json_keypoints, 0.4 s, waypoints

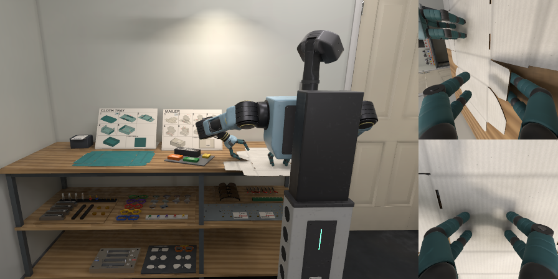R 452 -32 17, 0 0 -100, 0 100 0, 60, tips 19 -38 131, 19 38 131, -19 37 131, -19 -38 131. L 565 161 47, 0 -74 -67, 0 67 -74, 61, tips 18 39 131, 19 -38 131, -19 -38 131, -19 39 131. Base. Camera -952 429 514, 97 -4 -25, -4 -100 1
{"right": {"points": [451.9, -32.4, 137.0, 452.4, -72.1, 16.9, 452.2, 7.8, 17.1], "thumb": [18.5, -38.1, 130.8], "index": [18.6, 38.0, 131.0], "middle": [-18.6, 37.2, 131.0], "ring": [-18.6, -37.8, 130.9]}, "left": {"points": [564.7, 249.9, 127.3, 564.9, 187.4, 17.2, 564.7, 133.6, 77.2], "thumb": [18.1, 38.8, 131.0], "index": [18.6, -37.9, 131.0], "middle": [-18.6, -37.9, 131.0], "ring": [-18.6, 38.6, 131.3]}, "base": [0.0, 0.0, 0.000]}

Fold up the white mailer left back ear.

{"right": {"points": [452.8, -33.5, 126.1, 453.0, -72.9, 6.0, 453.0, 6.8, 6.3], "thumb": [18.6, -38.1, 131.1], "index": [18.6, 38.0, 131.3], "middle": [-18.6, 38.8, 131.1], "ring": [-18.6, -37.7, 131.3]}, "left": {"points": [568.1, 249.4, 125.6, 567.9, 186.4, 16.1, 567.9, 133.7, 74.8], "thumb": [19.0, 36.7, 131.0], "index": [18.6, -38.4, 131.2], "middle": [-18.6, -38.4, 131.2], "ring": [-18.6, 38.3, 131.3]}, "base": [0.1, 0.1, 0.000]}
